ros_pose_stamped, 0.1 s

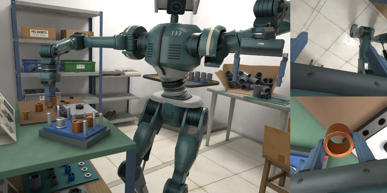R 457 -379 107, -1 0 -100, -80 -60 1, 50. L 293 425 279, 0 0 -100, 0 -100 0, 110. Base. Camera 1037 505 361, -82 -53 -22, -55 83 5
right_pose: {position: {x: 0.4565, y: -0.3794, z: 0.1073}, orientation: {x: 0.894, y: -0.449, z: -0.003, w: 0.002}}
right_gripper: {position: 0.0504}
left_pose: {position: {x: 0.2934, y: 0.4249, z: 0.2791}, orientation: {x: -1.000, y: 0.000, z: 0.000, w: 0.000}}
left_gripper: {position: 0.1100}
base: {forward: 0.0000, left: 0.0000, turn_left: 0.000}

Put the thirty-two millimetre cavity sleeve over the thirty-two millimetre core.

right_pose: {position: {x: 0.4748, y: -0.3389, z: 0.1319}, orientation: {x: 0.885, y: -0.466, z: -0.003, w: 0.001}}
right_gripper: {position: 0.0404}
left_pose: {position: {x: 0.2932, y: 0.4250, z: 0.2791}, orientation: {x: -1.000, y: 0.000, z: 0.000, w: 0.000}}
base: {forward: -0.0001, left: -0.0001, turn_left: 0.000}
